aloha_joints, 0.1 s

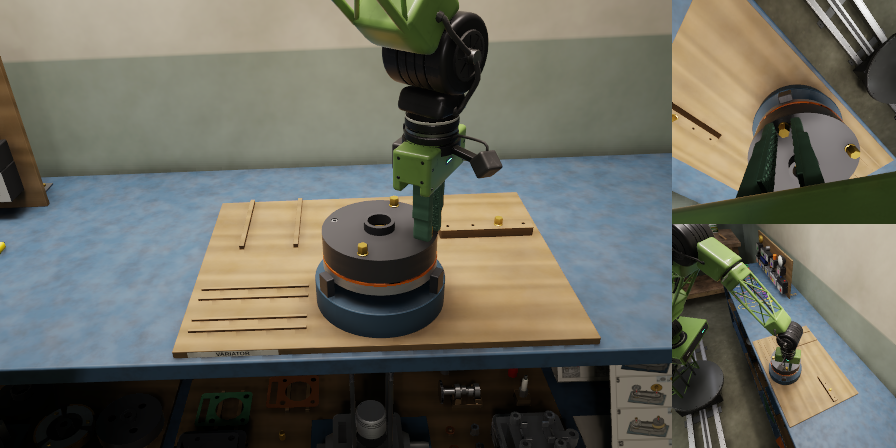R joints 13 33 101 0 46 77, 821 -181 128, 0 0 -100, -100 0 0, 19. Torso joints 577. Base. Camera 218 -441 538, 71 48 -51, 54 -84 -4
[0.232, 0.584, 1.756, -0.005, 0.799, 1.339, 0.18, 0.577, 0.000, 0.000, 0.000]

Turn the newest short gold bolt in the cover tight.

[0.232, 0.584, 1.757, -0.004, 0.798, 0.977, 0.18, 0.577, 0.000, 0.000, 0.000]
